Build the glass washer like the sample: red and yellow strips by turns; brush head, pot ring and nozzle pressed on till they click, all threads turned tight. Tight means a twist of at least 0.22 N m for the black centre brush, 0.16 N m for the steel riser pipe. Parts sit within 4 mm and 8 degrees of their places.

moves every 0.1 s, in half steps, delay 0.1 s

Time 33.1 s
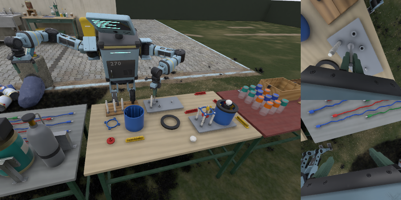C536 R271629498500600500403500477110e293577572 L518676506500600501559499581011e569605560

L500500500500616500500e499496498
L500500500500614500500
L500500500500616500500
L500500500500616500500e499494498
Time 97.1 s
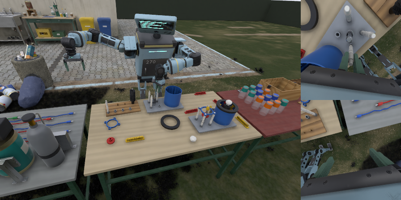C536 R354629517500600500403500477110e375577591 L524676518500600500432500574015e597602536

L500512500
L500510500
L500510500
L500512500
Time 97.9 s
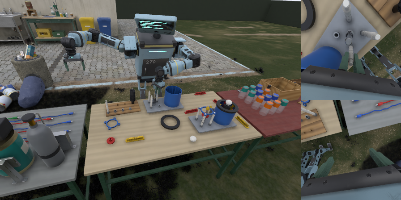C536 R354629517500600500403500477110e375577591 L524681518500600500432500574015e597605536

hold
hold
L500500500
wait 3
L500500500500500500517
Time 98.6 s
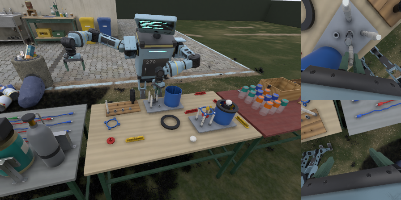C536 R354629517500600500403500477110e375577591 L524681518500600500432500574015e597605536

hold
hold
hold
L500492500
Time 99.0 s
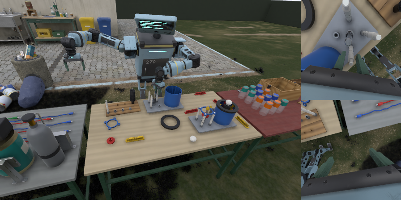C536 R354629517500600500403500477110e375577591 L524681518500600500432500574032e597605536

L500466500
L503438501
L510410505499500503500
L526400512499502505500
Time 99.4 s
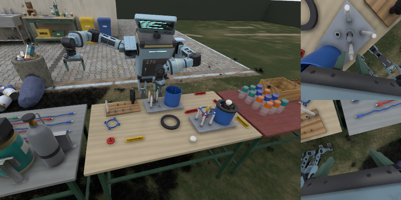C536 R354629517500600500403500477110e375577591 L524674518500600500432500574032e598601537

L554416524496506512500
L579448534494510518500
L595482538495512522500
L601510540493512523500e632524591
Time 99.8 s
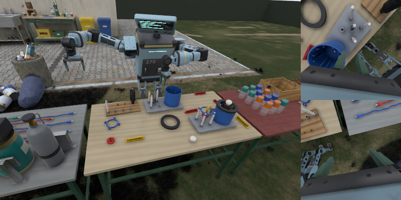C536 R353629517500600500403500477110e375577591 L535656522491600497436496577032e615594544

L600524542493510523500e625532607
L600526542490510522500e614538623
L600530542492510521500e605540640
L600528542490510522500e584534650
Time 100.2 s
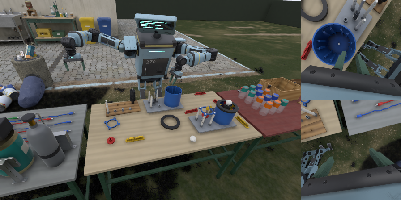C536 R354629517500600500403500477110e375577591 L558660531473596492444491582032e643600567

L602528541490510522500
L601526540490510522500
L599526541489510521500
L601526540489510521500
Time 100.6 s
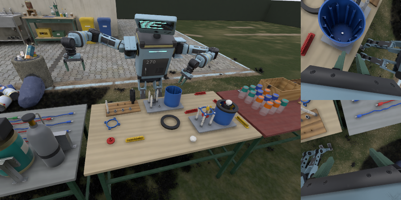C536 R354629517500600500403500477110e376577591 L580666540456589488452487587032e659607601

L602526541487510522500
L602526541487510522500
L601526540486510520500
L601526540485510521500
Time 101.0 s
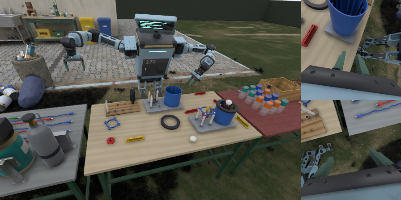C536 R354629517500600500403500477110e376577591 L602672549440579484460488591032e659607628

L601526540485510521500
L602526541485510521500
L599528541485508521500
L598532539486508520500
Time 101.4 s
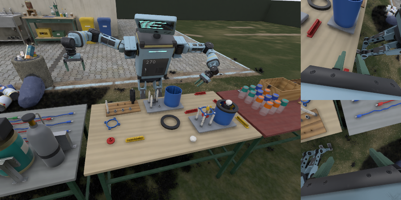C536 R354629517500600500403500477110e376577591 L625677558427566481468492594032e658606637

L594540536486508520500
L586552534487506517500
L568562527489504513500
L545562517492502510500e504536432
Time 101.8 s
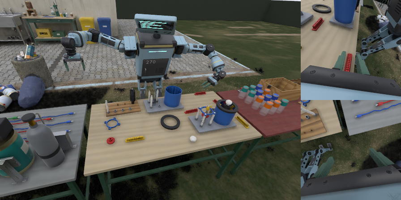C536 R354629517500600500403500477110e376577591 L646686566417552478473497596032e659610630

L523554507e502534445
L509540499e498524466
L499524503
hold
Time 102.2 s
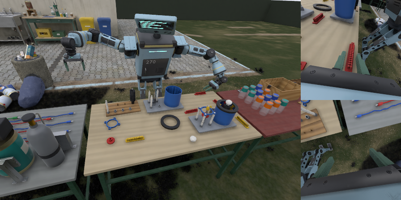C536 R354629517500600500403500477110e375577591 L653698569415547477474499596032e659617619

hold
hold
hold
L500514504501502502500
L498526508
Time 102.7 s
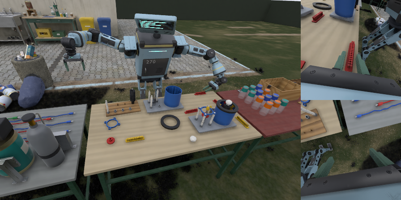C536 R354629517500600500403500477110e375577591 L653698569415547477474499596032e659617618

L497530507
L499524503
L500514500
hold
